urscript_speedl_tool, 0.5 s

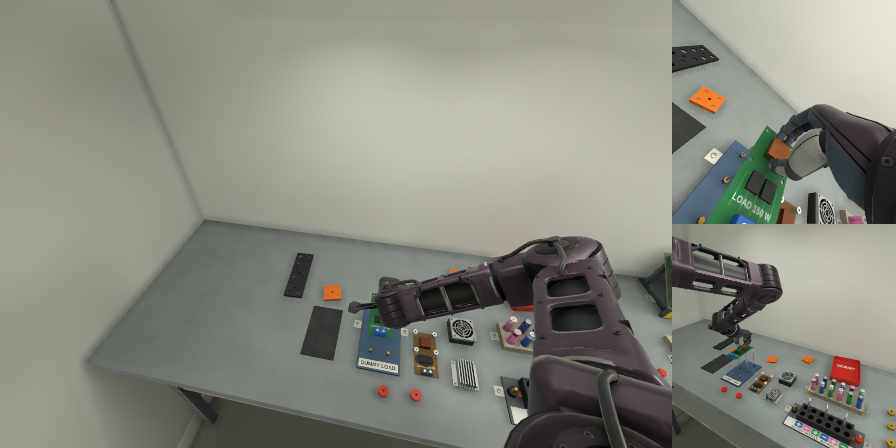R 118 625 412, 2 99 12, 19 -12 97, 23, tips 12 21 104, 20 57 105, 5 57 105, -9 36 47, -18 35 43. Base. Camera 758, 0 66 75, 100 0 0

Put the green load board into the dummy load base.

speedl(in_tool([-0.011, 0.000, 0.009, 0.00, 0.00, 0.00]), a=5)
rq_move(229)
set_thumb([0.000, 0.000, 0.000])
set_index([0.000, 0.000, 0.000])
set_middle([0.000, 0.000, 0.000])
set_ring([0.000, 0.000, 0.000])
set_little([0.000, 0.000, 0.000])
set_base([0.000, 0.000, 0.000])
